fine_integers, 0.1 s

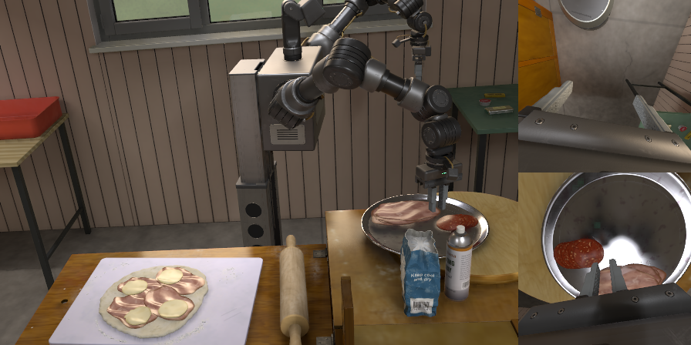R 500 -530 199, -1 0 -100, -87 -50 0, 19. L 478 296 308, 0 0 -100, 0 100 0, 110. Base. Camera 378 -1934 978, -22 88 -43, 98 20 -9
49993,-52965,19907,27197,-15678,-80,1857,47828,29640,30816,-3,31413,0,11000,0,0,0

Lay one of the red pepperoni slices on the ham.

53753,-51079,18288,27228,-15704,28,1857,47804,29633,30813,-3,31417,-9,11000,12,6,-1
